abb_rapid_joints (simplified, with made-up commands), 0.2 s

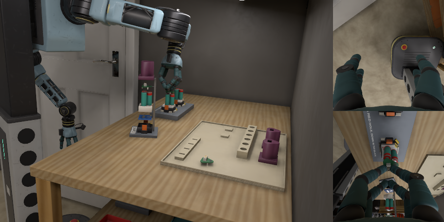R joints 75 48 -85 99 86 -104 112, 416 -239 989, -30 -17 -94, 50 -87 0, 5, tips 19 -11 132, 19 10 131, -19 6 131, -19 -8 131. L joints -9 38 -56 78 -161 43 -41, 182 249 588, 0 0 -100, 0 -100 0, 112, tips 19 66 131, 19 -66 131, -19 -66 131, -19 66 131. Torso joints 791. Base. Camera -372 -1151 1224, 63 73 -27, 77 -64 5
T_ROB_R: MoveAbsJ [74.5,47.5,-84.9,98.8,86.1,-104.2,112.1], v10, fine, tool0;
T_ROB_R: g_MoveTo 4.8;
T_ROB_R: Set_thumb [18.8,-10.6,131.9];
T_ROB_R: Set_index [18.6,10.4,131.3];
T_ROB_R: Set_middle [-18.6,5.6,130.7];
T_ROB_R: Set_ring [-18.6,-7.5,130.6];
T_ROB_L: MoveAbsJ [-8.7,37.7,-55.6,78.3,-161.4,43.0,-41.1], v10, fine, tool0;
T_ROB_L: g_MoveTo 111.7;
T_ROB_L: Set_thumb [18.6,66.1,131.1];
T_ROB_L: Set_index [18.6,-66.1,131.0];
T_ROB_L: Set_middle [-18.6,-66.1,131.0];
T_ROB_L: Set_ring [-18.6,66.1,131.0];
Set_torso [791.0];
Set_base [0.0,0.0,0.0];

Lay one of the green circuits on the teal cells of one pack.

T_ROB_R: MoveAbsJ [74.2,47.4,-85.1,98.5,85.7,-103.8,111.4], v20, fine, tool0;
T_ROB_R: g_MoveTo 0.0;
T_ROB_R: Set_thumb [18.8,-6.1,130.4];
T_ROB_R: Set_index [18.6,3.9,128.5];
T_ROB_R: Set_middle [-18.6,2.2,129.4];
T_ROB_R: Set_ring [-18.6,-4.0,129.3];
Set_base [0.2,0.1,0.0];
